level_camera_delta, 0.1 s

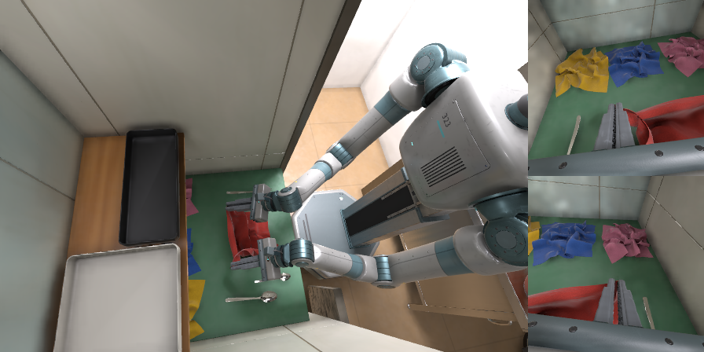R -19 967 291, -77 64 7, 9 0 100, 8. L 12 967 75, -76 64 -11, -14 0 99, 2. Base. Camera 1850, 11 91 40, 99 -12 0

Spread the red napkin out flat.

R484515498500502494498 L484515497501500493498 B500500500
